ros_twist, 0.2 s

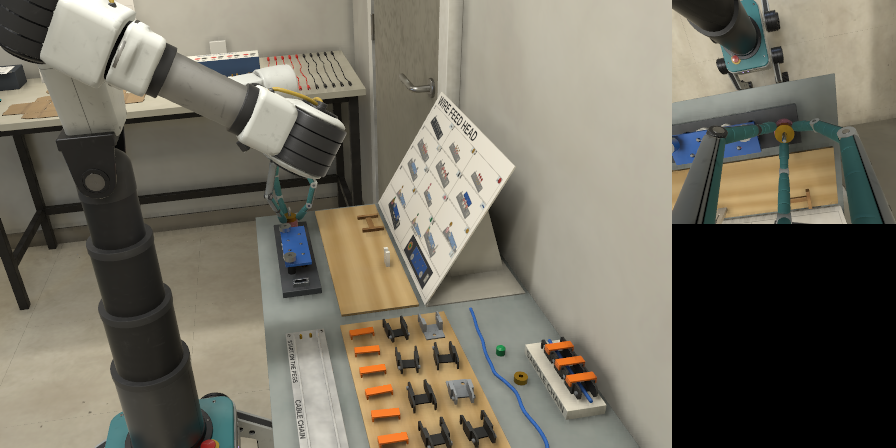R 329 154 51, -1 -1 -100, 65 76 -1, 28, tips 0 -19 199, 18 10 199, -18 10 199. Camera 279 -1098 715, 11 87 -49, 99 -15 -5

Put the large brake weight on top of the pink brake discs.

twist: {linear: {x: 0.001, y: -0.004, z: 0.046}, angular: {x: 0.00, y: 0.01, z: 0.06}}
gripper: {position: 0.033}
thumb: {thumb_x: 0.000, thumb_y: -0.007, thumb_z: 0.000}
index: {index_x: 0.010, index_y: 0.008, index_z: 0.002}
middle: {middle_x: -0.009, middle_y: 0.005, middle_z: 0.000}
